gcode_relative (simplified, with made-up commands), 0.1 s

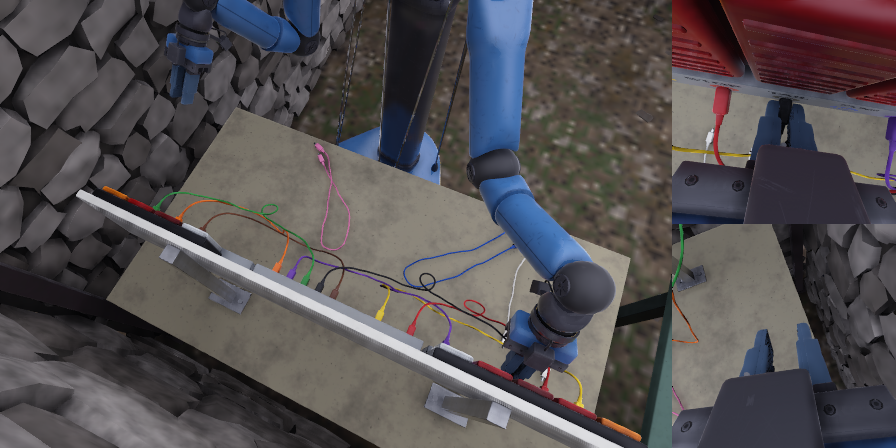R 466 -300 296, 67 0 -74, 0 -100 0, 26. L 565 597 270, 52 10 -85, 18 -98 0, 11. Base. Camera 742 394 1042, -27 -26 -93, -59 81 -5

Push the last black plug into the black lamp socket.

T2 G91 G1 X1.5 Y1.0 Z-0.1 A0.2 B0.1 C0.0 S26.4
